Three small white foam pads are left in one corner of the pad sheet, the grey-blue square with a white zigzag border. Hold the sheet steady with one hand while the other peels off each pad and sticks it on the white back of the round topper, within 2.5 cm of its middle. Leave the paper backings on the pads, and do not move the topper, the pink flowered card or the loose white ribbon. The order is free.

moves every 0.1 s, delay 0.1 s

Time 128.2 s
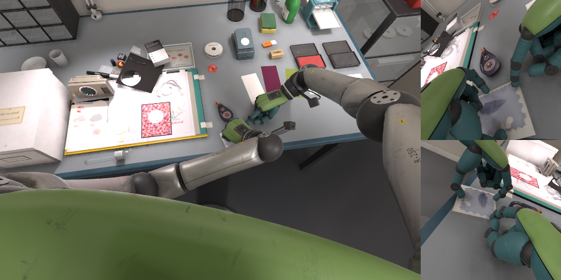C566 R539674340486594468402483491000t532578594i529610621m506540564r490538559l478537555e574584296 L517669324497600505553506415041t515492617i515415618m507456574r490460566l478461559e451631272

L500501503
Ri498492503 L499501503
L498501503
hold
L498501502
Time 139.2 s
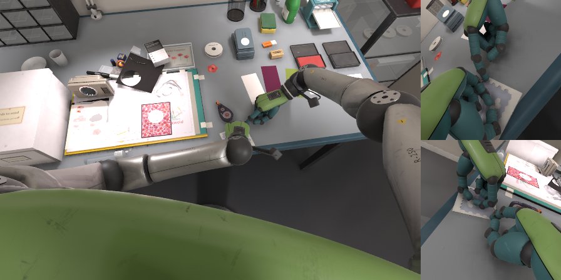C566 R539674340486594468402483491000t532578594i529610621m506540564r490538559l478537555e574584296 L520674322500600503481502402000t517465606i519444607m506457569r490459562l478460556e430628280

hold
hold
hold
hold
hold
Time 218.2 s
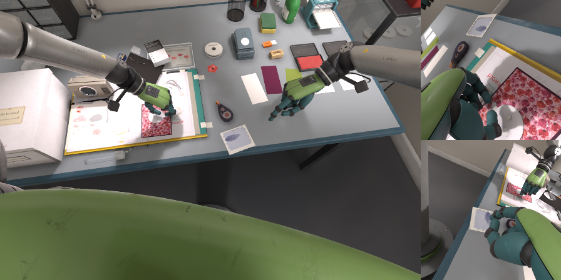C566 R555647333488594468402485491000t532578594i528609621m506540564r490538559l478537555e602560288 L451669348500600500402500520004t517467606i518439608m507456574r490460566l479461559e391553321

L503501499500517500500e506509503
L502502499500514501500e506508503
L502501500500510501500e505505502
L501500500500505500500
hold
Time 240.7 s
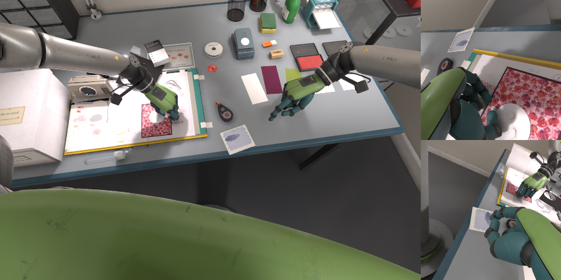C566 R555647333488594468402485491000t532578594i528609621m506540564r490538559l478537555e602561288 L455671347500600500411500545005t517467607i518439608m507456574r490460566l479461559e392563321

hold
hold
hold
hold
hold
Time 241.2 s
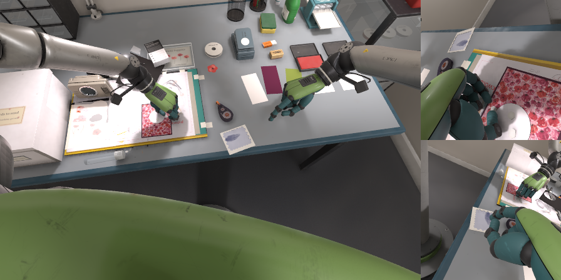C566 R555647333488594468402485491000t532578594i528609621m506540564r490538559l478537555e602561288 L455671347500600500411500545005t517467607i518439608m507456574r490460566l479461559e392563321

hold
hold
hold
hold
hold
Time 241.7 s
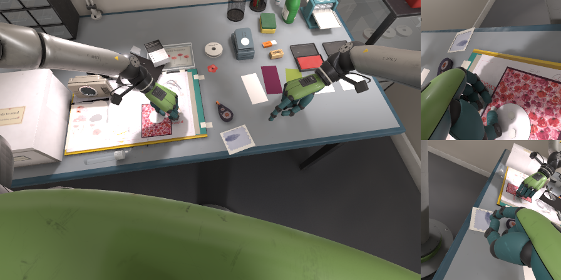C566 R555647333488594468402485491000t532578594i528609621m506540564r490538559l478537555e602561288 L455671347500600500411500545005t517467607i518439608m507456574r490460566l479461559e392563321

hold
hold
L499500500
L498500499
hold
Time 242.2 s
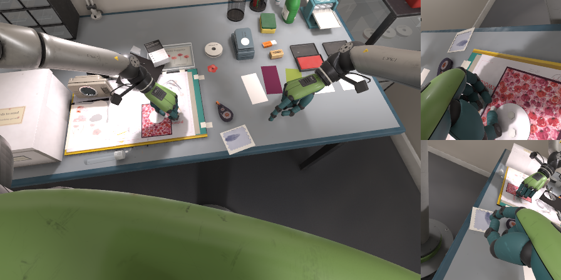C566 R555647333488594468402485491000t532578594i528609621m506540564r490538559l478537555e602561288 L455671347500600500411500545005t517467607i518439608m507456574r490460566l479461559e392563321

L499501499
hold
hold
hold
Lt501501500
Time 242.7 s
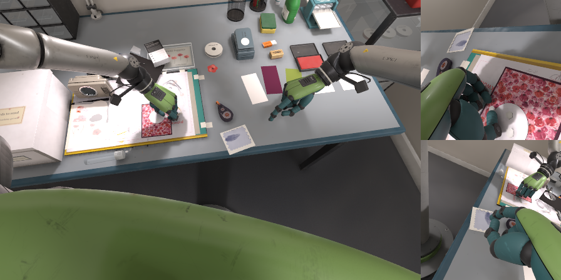C566 R555647333488594468402485491000t532578594i528609621m506540564r490538559l478537555e602561288 L454671347500600500411500545004t517467606i518439608m507456574r490460566l479461559e392563320

hold
hold
hold
hold
hold
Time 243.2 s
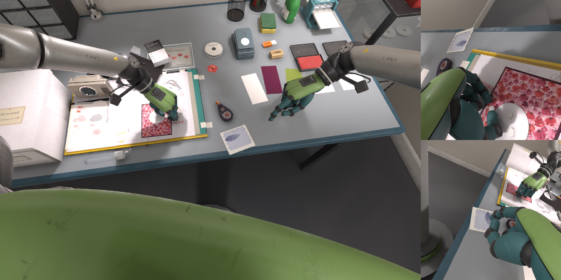C566 R555647333488594468402485491000t532578594i528609621m506540564r490538559l478537555e602561288 L454671347500600500411500545005t518467606i518439608m507456574r490460566l479461559e392563320

hold
hold
hold
hold
hold
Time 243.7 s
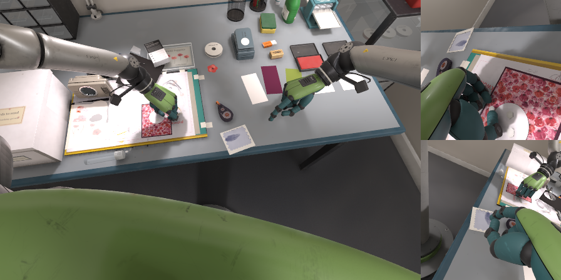C566 R555647333488594468402485491000t532578594i528609621m506540564r490538559l478537555e602561288 L454671347500600500411500545005t518467606i518439608m507456574r490460566l479461559e392563320

hold
Lt500500501
hold
Lt499499500i500502500
Lt500495500i501505500
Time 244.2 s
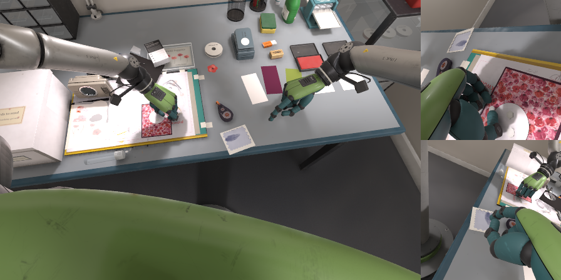C566 R555647333488594468402485491000t532578594i528609621m506540564r490538559l478537555e602561288 L454671347500600500411500545005t518467607i518439608m507456574r490460566l479461559e392563320

L500501500
Li500505500
Lt500501500i500503500
Lt500502499i500502499m500500499r500500499
Lt500501499m500500498r500500498l500499498
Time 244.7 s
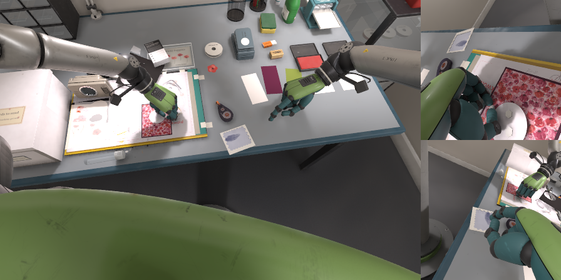C566 R555647333488594468402485491000t532578594i528609621m506540564r490538559l478537555e602561288 L454671347500600500411500545000t518464607i518444609m507457574r490460566l479461559e392563320

Lt500499499i500503498m500500497r500500497
Li500502499l500499498
Lm500500498r500499498
hold
Ll501500499
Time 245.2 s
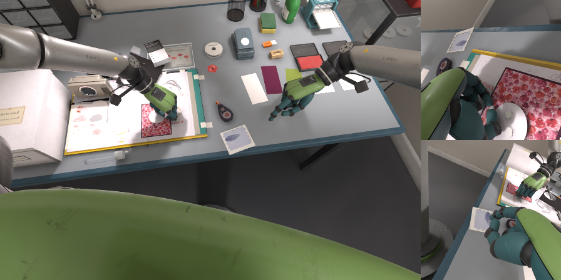C566 R555647333488594468402485491000t532578594i528609621m506540564r490538559l478537555e602561288 L454671347500600500411500545000t518465606i519444608m507456570r490459562l478460557e392563320

hold
hold
hold
hold
hold
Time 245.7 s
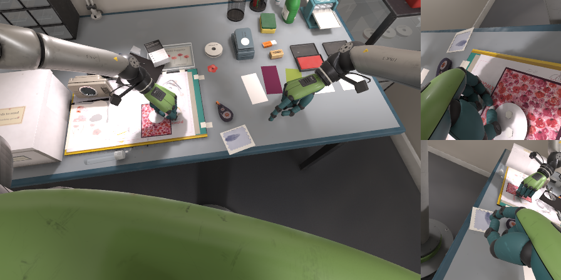C566 R555647333488594468402485491000t532578594i528609621m506540564r490538559l478537555e602561288 L454671347500600500411500545000t518465606i519444608m507456570r490459562l479460556e392563320

hold
hold
hold
hold
hold
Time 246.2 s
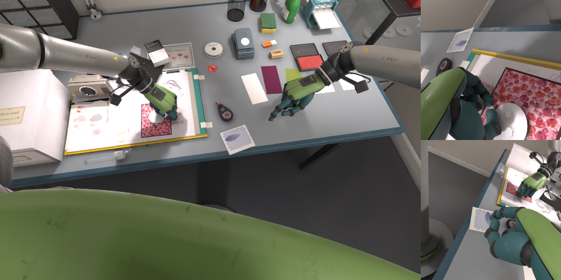C566 R555647333488594468402485491000t532578594i528609621m506540564r490538559l478537555e602560288 L454671347500600500411500545000t518465606i519444608m507456570r490459562l479460556e392563320

hold
L500500500
hold
hold
L500499500
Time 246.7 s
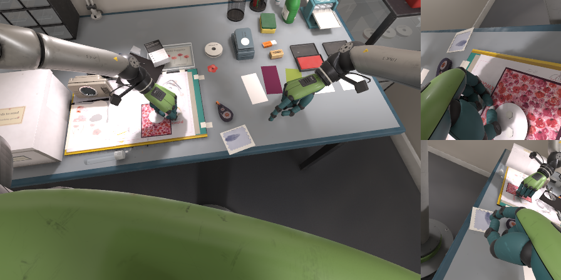C566 R555647333488594468402485491000t532578594i528609621m506540564r490538559l478537555e602561288 L454671347500600500411500545000t518465606i519444608m507456570r490459562l479460556e392563320

hold
L500499500
L500499500
L500498500
L500498500
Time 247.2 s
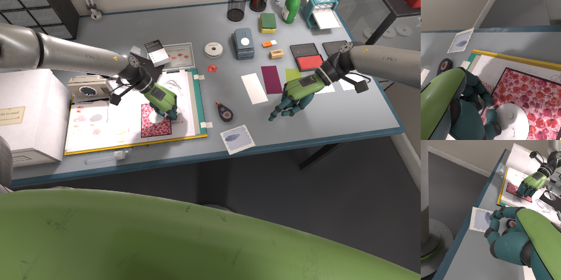C566 R555647333488594468402485491000t532578594i528609621m506540564r490538559l478537555e602561288 L454671347500600500411500545000t518465606i519445608m507456570r490459562l479460556e392563320

L500498500
hold
L500499500
hold
hold
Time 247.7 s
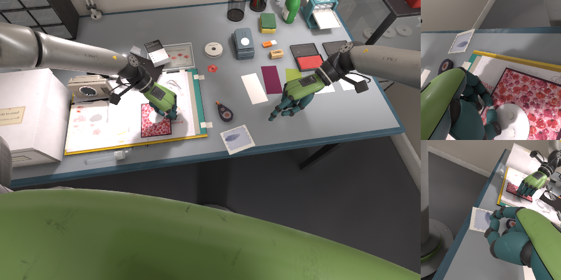C566 R555647333488594468402485491000t532578594i528609621m506540564r490538559l478537555e602561288 L454670346500600500411500545000t518465606i519445608m507456570r490459562l479460556e391562320

hold
hold
hold
hold
hold
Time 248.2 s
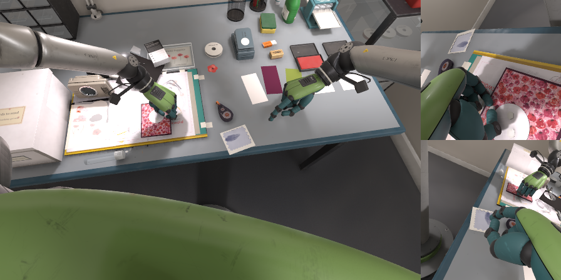C566 R555647333488594468402485491000t532578594i528609621m506540564r490538559l478537555e602561288 L454670346500600500411500545000t518465606i519445608m507456570r490459562l479460556e391562320

hold
hold
hold
hold
hold
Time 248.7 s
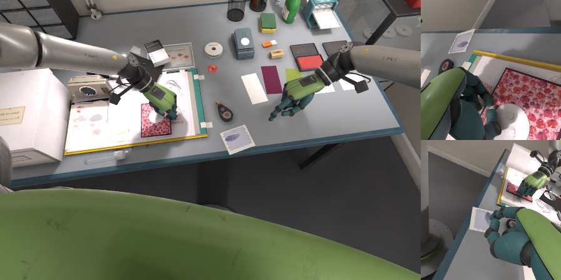C566 R555647333488594468402485491000t532578594i528609621m506540564r490538559l478537555e602561288 L454670346500600500411500545000t518465606i519445608m507456570r490459562l479460556e391562320

hold
hold
hold
hold
hold
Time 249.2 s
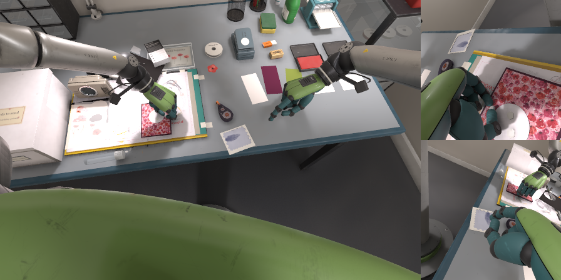C566 R555647333488594468402485491000t532578594i528609621m506540564r490538559l478537555e602561288 L454670346500600500411500545000t518465606i519445608m507456570r490459562l479460556e391562320

hold
hold
hold
hold
hold
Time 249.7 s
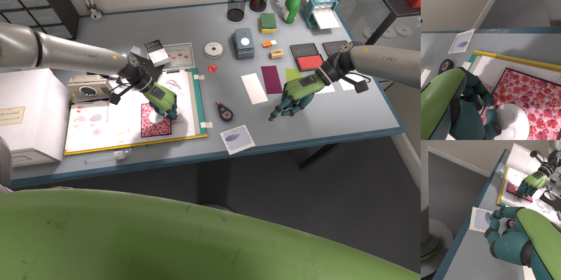C566 R555647333488594468402485491000t532578594i528609621m506540564r490538559l478537555e602561288 L454670346500600500411500545000t518465606i519445608m507456570r490459562l479460556e391562320

hold
hold
hold
hold
hold
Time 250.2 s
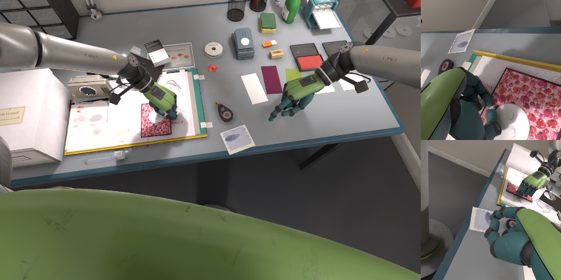C566 R555647333488594468402485491000t532578594i528609621m506540564r490538559l478537555e602561288 L454670346500600500411500545000t518465606i519445608m507456570r490459562l479460556e391562320

hold
hold
hold
hold
hold
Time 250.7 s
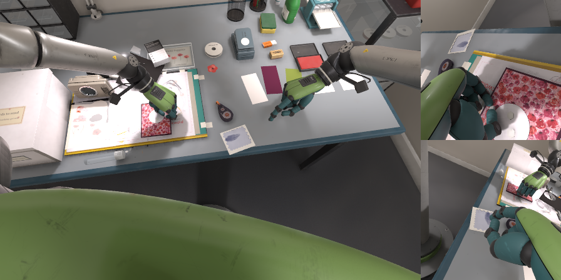C566 R555647333488594468402485491000t532578594i528609621m506540564r490538559l478537555e602561288 L454670346500600500411500545000t518465606i519445608m507456570r490459562l479460556e391562320

hold
hold
hold
hold
hold
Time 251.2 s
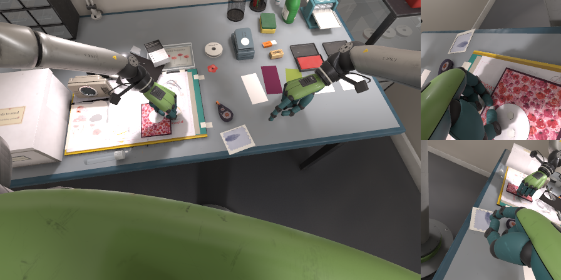C566 R555647333488594468402485491000t532578594i528609621m506540564r490538559l478537555e602561288 L454670346500600500411500545000t518465606i519445608m507456570r490459562l479460556e391562320

hold
hold
hold
hold
hold
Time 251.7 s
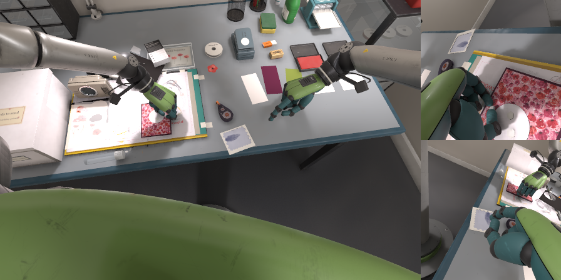C566 R555647333488594468402485491000t532578594i528609621m506540564r490538559l478537555e602561288 L454670346500600500411500545000t518465606i519445608m507456570r490459562l479460556e391562320

hold
hold
hold
hold
hold
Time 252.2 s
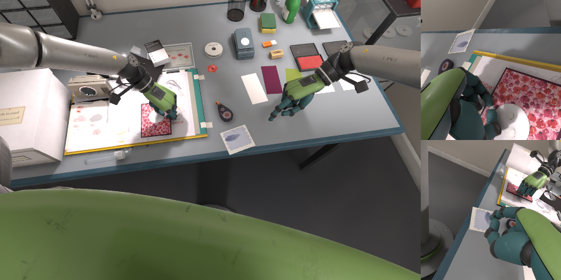C566 R555647333488594468402485491000t532578594i528609621m506540564r490538559l478537555e602561288 L454670346500600500411500545000t518465606i519445608m507456570r490459562l479460556e391562320

hold
hold
hold
hold
hold
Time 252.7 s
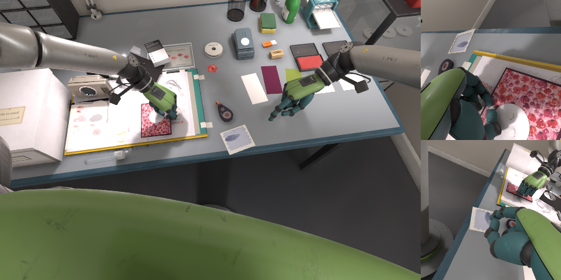C566 R555647333488594468402485491000t532578594i528609621m506540564r490538559l478537555e602561288 L454670346500600500411500545000t518465606i519445608m507456570r490459562l479460556e391562320

hold
hold
hold
hold
hold
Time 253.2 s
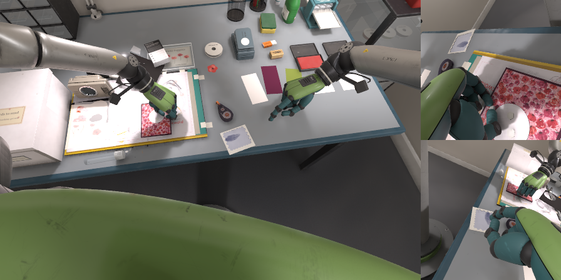C566 R555647333488594468402485491000t532578594i528609621m506540564r490538559l478537555e602561288 L454670346500600500411500545000t518465606i519445608m507456570r490459562l479460556e391562320

hold
hold
hold
hold
hold
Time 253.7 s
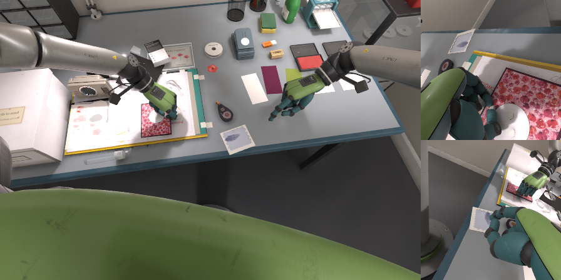C566 R555647333488594468402485491000t532578594i528609621m506540564r490538559l478537555e602561288 L454670346500600500411500545000t518465606i519445608m507456570r490459562l479460556e391562320

hold
hold
hold
hold
hold
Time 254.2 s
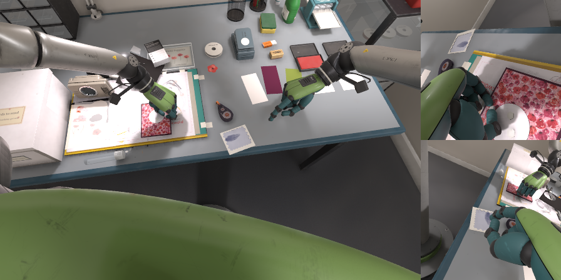C566 R555647333488594468402485491000t532578594i528609621m506540564r490538559l478537555e602561288 L454670346500600500411500545000t518465606i519445608m507456570r490459562l479460556e391562320

hold
hold
hold
hold
hold
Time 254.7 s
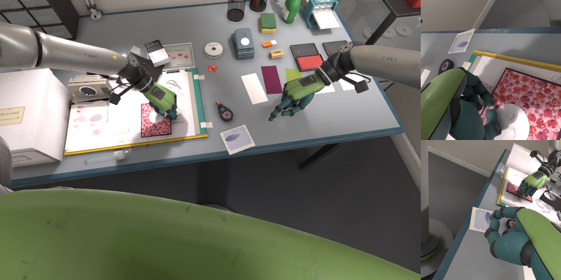C566 R555647333488594468402485491000t532578594i528609621m506540564r490538559l478537555e602561288 L454670346500600500411500545000t518465606i519445608m507456570r490459562l479460556e391562320

hold
hold
hold
hold
hold
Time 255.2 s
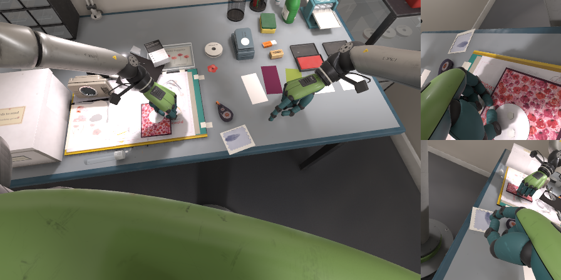C566 R555647333488594468402485491000t532578594i528609621m506540564r490538559l478537555e602561288 L454670346500600500411500545000t518465606i519445608m507456570r490459562l479460556e391562320

hold
hold
hold
hold
hold
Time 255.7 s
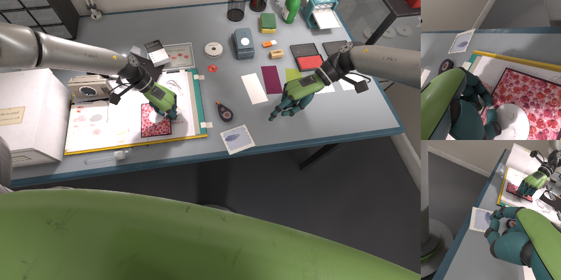C566 R555647333488594468402485491000t532578594i528609621m506540564r490538559l478537555e602561288 L454670346500600500411500545000t518465606i519445608m507456570r490459562l479460556e391562320

hold
hold
hold
hold
hold
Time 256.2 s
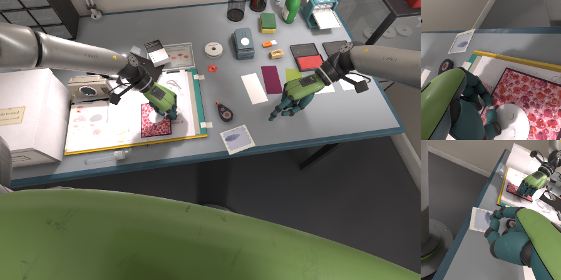C566 R555647333488594468402485491000t532578594i528609621m506540564r490538559l478537555e602561288 L454670346500600500411500545000t518465606i519445608m507456570r490459562l479460556e391562320

hold
hold
hold
hold
hold
